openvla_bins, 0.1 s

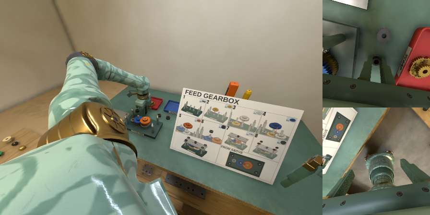R 295 188 204, 0 78 63, 47 55 -69, 110. L -108 32 772, 0 78 63, 38 -58 72, 19. Base. Head 62 39. Camera 524, 0 -78 -63

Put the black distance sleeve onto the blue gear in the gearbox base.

128 128 128 128 128 128 255 128 127 127 128 128 128 0 128 128 128 128 128
